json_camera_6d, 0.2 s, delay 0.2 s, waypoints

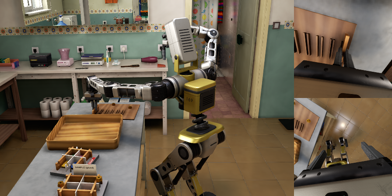R 164 -290 2091, 3 94 35, 75 -25 61, 110. L -365 75 2076, 3 93 35, -99 -2 12, 8. Base. Camera 831, -3 -94 -35
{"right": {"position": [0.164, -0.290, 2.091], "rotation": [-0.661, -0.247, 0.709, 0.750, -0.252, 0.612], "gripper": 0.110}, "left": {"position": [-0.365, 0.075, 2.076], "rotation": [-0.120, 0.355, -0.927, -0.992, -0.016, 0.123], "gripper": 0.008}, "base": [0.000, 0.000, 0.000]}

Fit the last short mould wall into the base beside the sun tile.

{"right": {"position": [0.164, -0.290, 2.091], "rotation": [-0.661, -0.247, 0.709, 0.750, -0.252, 0.611], "gripper": 0.110}, "left": {"position": [-0.365, 0.069, 2.073], "rotation": [-0.123, 0.352, -0.928, -0.992, -0.013, 0.127], "gripper": 0.006}, "base": [0.000, 0.000, 0.000]}
